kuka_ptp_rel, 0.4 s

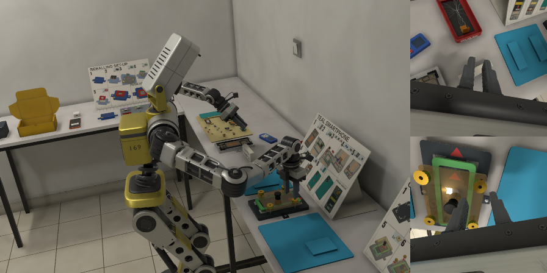R joints 68 40 -66 82 -108 96 7, 513 -240 867, 0 1 -100, 50 -87 -1, 38. L joints 17 91 -26 132 -111 39 22, 425 277 948, 63 -33 -70, -47 -88 0, 14. Torso joints 379. Base. Camera 120 -1704 1835, 5 91 -42, 99 -10 -10

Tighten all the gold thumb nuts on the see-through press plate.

R: PTP_REL {A1 1.40, A2 -2.07, A3 -5.11, A4 -5.62, A5 1.02, A6 -4.66, A7 -51.82}
